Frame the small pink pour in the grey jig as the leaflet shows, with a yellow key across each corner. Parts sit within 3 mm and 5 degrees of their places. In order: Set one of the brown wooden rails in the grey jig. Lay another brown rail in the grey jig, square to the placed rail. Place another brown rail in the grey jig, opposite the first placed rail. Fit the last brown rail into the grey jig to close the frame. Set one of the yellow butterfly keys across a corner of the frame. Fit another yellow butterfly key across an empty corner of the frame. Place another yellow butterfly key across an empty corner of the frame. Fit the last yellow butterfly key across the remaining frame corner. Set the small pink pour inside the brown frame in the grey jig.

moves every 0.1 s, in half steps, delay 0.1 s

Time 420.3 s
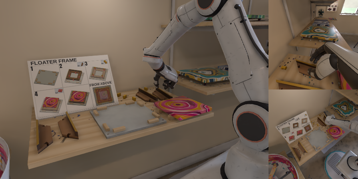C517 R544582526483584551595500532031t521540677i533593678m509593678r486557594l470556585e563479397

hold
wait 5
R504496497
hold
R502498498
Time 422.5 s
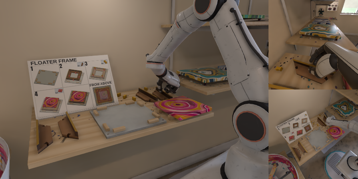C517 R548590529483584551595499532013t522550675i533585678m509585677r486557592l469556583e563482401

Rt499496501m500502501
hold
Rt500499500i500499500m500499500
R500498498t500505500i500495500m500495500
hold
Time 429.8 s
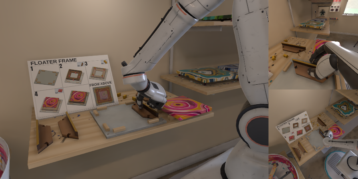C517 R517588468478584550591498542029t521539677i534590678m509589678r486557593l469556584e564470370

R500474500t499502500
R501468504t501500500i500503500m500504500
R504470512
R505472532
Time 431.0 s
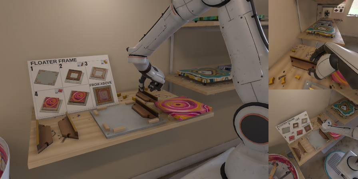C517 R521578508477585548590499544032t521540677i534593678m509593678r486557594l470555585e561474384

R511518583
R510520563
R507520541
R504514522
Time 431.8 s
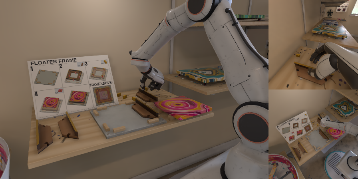C517 R523584527476584549589499545032t521540677i534593678m509593678r486557594l470555585e557482399

hold
R502508498t500507500i499494500m500495500
R502518498
R502526498i500495500m500495500
R502528498t500503499i500498499m500499499
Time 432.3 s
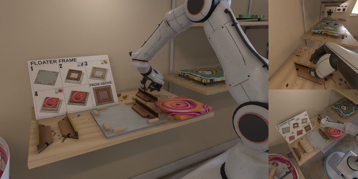C517 R523586527476584549589499545023t521545677i533588678m509589678r486557594l470555585e556483399

R502526498t500501500i500499500m500498500
R502518498
R502508498
hold
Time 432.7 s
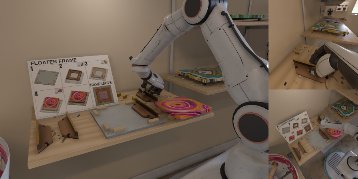C517 R523591526476584549589499545018t521547677i534586678m509587678r486557594l470555585e555485401

hold
Rt499503500i500496500m500497500
Rt499505500i500494500m500495500
Rt499506500i500494500m500495500
Rt499506500i500493500m500495500
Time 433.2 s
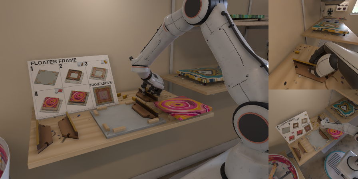C517 R523592526476584549589499545013t522549677i534583679m509584678r486557594l470555585e555485401

Rt499506499i500493499m500495500
Rt499507499i500499499m500495500
Rt499506498i499496498m500498499
Rt500513495i498492497m499496497r500500497l500501497
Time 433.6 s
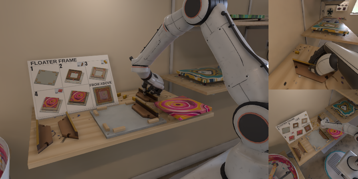C517 R523592526476584549589499545005t523553678i534579679m509579679r486557594l470555585e555485401

Rt501520492i498488496m499492495r500500496l501501496
Rt501522492i497488496m499491495r500500496
Rt501521493r500500496l501501496
Rr500500496
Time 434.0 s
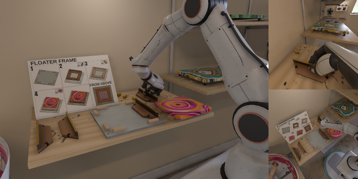C517 R523592526476584549589499545003t523554677i534578678m509578677r486557590l470556581e555485401

Rr500501496l501501497
Ri498488496r500501496l500501497
hold
R502498498r500501496l500501497
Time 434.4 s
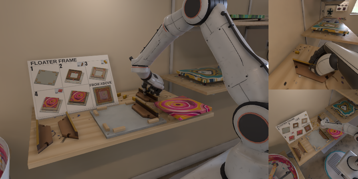C517 R523592526476584549589499545002t522554677i534578679m509578677r486558585l470558577e555485401

R502484498
R501466496500496500500r500501497l500501497
R498438490496486503500
R496420478490476504500t501518494i498491497m500493497r499502498
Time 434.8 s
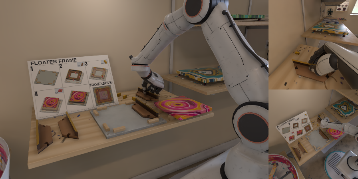C517 R523589526476584549589499546002t522554677i534577679m509579677r486559581l469559574e556483400

R489410459488462504500t502520493i498490496m500492496
R484420440487452504500t502521492i497489496r499502499
R481438434487450504500
R480452436488450504500
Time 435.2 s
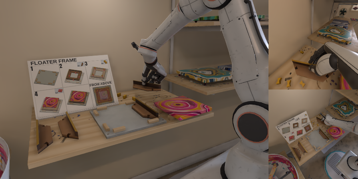C517 R520572517463586535575505566003t522554677i534577678m510579677r486560580l469559572e566474387

R477468443491452506500
R475474447495454507500
R474478452497458507500
R471482456499460506500
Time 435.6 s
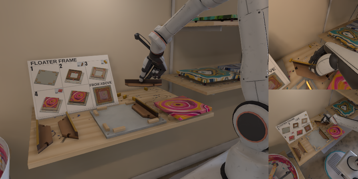C517 R514565503452587514547511588002t522554677i534577679m510579677r485561580l469559572e574469376

R467488459501462506500
R465492461503462506500
R459492462503460506500
R455496463505460505500
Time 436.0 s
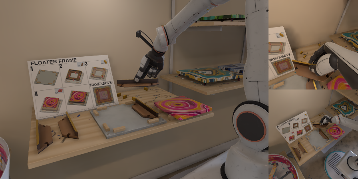C517 R507562494448585501520511597002t522554677i534577679m510579677r485561580l469559572e576468371

R446502466507460507500
R439508471509458507500
R431516475509458507500
R423532478511458506500
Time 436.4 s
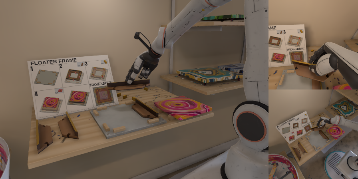C517 R495563486448585489489506599002t522554677i534577679m510579677r485561580l469559572e575469373

R426548484511460504500
R448554490509468505500
R473550494505480503500
R491538497503490504500
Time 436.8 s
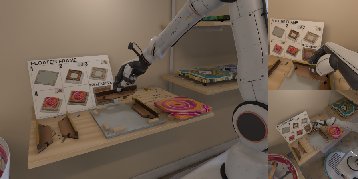C517 R481572482451585481461499592002t522554677i534577679m510579677r485561580l469559572e570472383

R498522498500496502500t503521493m499491496
R502510498
hold
hold
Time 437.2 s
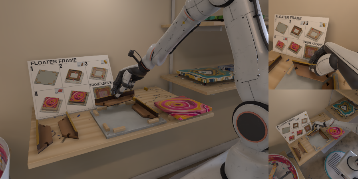C517 R480578482452585479457498590002t522554677i534577679m509579677r485561580l469559572e568474387

hold
hold
R506504499497506507500
R510510498495512509500
R510518498497510507500
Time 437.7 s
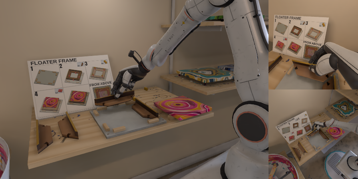C517 R480579482450584479458498591002t522554677i534577679m509579677r485561580l469559572e568474387

R504520497
R502526498
R502526500
R502522502
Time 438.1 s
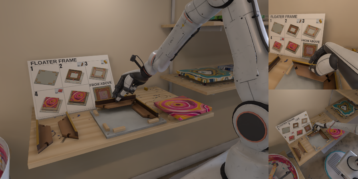C517 R481584482446582480462498593002t522554677i534577679m509579677r485561580l469559572e567475389

R504516501
R505510503
R503506504
hold
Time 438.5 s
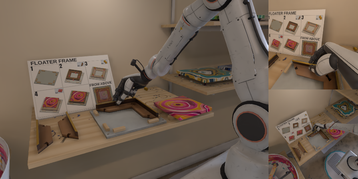C517 R481588482446582480462498593002t522554677i534577679m509579677r485561580l469559572e566476392

R502500500
hold
hold
hold
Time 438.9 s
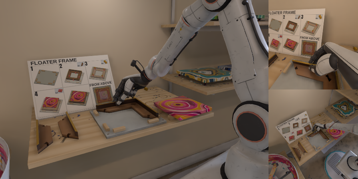C517 R481589483446582480462498593003t522554677i534577679m509579677r485561580l469559572e566476392

R502498498498498502500
Rt503516495i498491497m499493497
Rt501505499i499497499m500498499
R502498500500500502500t500499500i500501500m500501500
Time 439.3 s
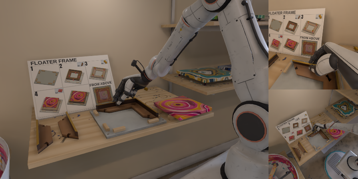C517 R481589483446582479462499592003t522554677i534578679m509579677r485561580l469559572e566477393

Rt500499500i500501500
R502498498t500499500i500502500m500502500
Rt500498500i500502500m500503500
Rt500495500i500507500m500506500r500499502l500499502
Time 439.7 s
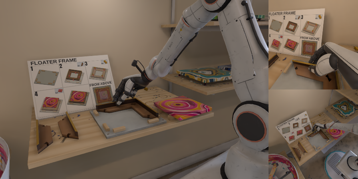C517 R481589483445581479462498592007t522552677i534579679m509581678r485561580l469559572e566477393

Rt499489499i500510499m500509500r501496505
Rt499489499m500506500r500497509l501497507
Rt499491499r500499506l501498504
Rt500498500i500501500r500500504l502497505
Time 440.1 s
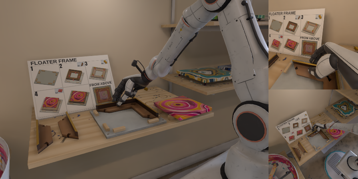C517 R481589483445581479462498592025t522543676i534589678m509589678r486557585l469557575e566477393

Rt500502500r500500503l501498504
Rt500503501r500499504
Rt500503500r500500503l500500503
Rr500500503
